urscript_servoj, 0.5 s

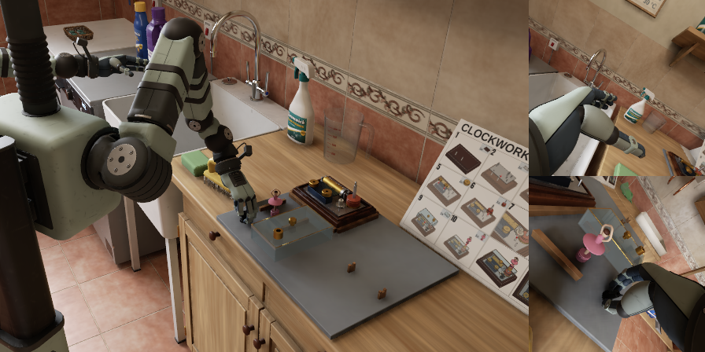R joints 133 -12 11 117 37 -37 116, 374 -257 28, -2 -4 -100, -44 -90 5, 20, tips 12 23 104, 19 56 105, 5 56 105, -9 34 55. L joints 142 74 28 116 -9 -7 1, 535 202 270, 19 -97 -15, -98 -19 1, 81, tips 13 10 103, 18 -89 104, 3 -89 105, -11 -90 102. Torso joints 737. Base. Camera -514 -808 761, 75 42 -51, 50 -86 3
servoj([2.3187, -0.2071, 0.1992, 2.0476, 0.6436, -0.6506, 2.0226]) # right
rq_move(192) # right
set_thumb([0.012, 0.023, 0.104]) # right
set_index([0.019, 0.056, 0.105]) # right
set_middle([0.005, 0.056, 0.105]) # right
set_ring([-0.009, 0.034, 0.055]) # right
servoj([2.4758, 1.2847, 0.4926, 2.0227, -0.1628, -0.1146, 0.0171]) # left
rq_move(0) # left
set_thumb([0.013, 0.010, 0.103]) # left
set_index([0.018, -0.089, 0.104]) # left
set_middle([0.003, -0.089, 0.105]) # left
set_ring([-0.011, -0.090, 0.102]) # left
set_torso([0.737])
set_base([0.000, 0.000, 0.0000])

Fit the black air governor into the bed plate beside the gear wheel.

servoj([2.3186, -0.2061, 0.1988, 2.0493, 0.6430, -0.6489, 2.0228]) # right
rq_move(215) # right
set_thumb([0.012, 0.027, 0.104]) # right
set_index([0.019, 0.053, 0.105]) # right
set_middle([0.005, 0.051, 0.105]) # right
set_ring([-0.009, 0.034, 0.054]) # right
set_base([0.000, 0.000, -0.0001])
